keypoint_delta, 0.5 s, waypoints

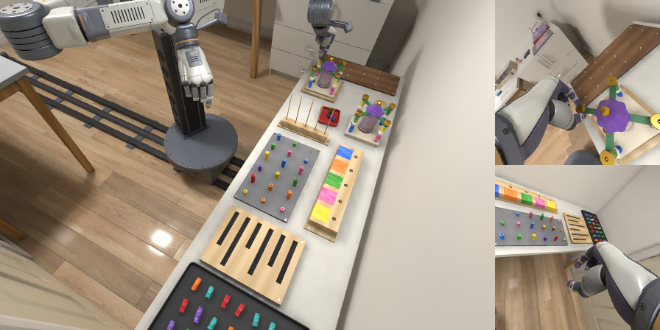R -101 507 589, 0 100 0, 38 0 -92, 17, tips 15 24 125, 15 69 126, 6 43 74, -10 40 66, -22 39 60. L 324 600 983, 0 100 0, -60 0 -80, 6, tips 15 -32 124, 16 -62 125, 6 -43 70, -10 -40 63, -21 -40 56. Base. Camera 1517, 3 81 58, 100 -4 0

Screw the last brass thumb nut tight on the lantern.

R500500500498500504502500496t500500500i500500500m500500500r500500500l500500499 L500500500497499518505499483t500492498i501508498m500500494r500500496l500498496 B500500500
